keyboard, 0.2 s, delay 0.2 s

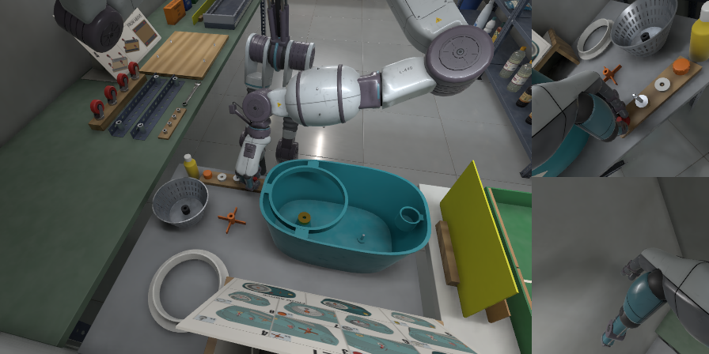R -292 -31 386, 30 43 -85, -92 -11 -37, 119, tips 21 -14 152, 30 130 154, 6 130 155. L -52 706 566, 15 97 17, 37 -22 90, 5, tips 21 -44 153, 33 -70 155, 9 -69 154. Camera 749, -2 78 63, 100 2 0

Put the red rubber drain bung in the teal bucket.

L> r27 q2 x3
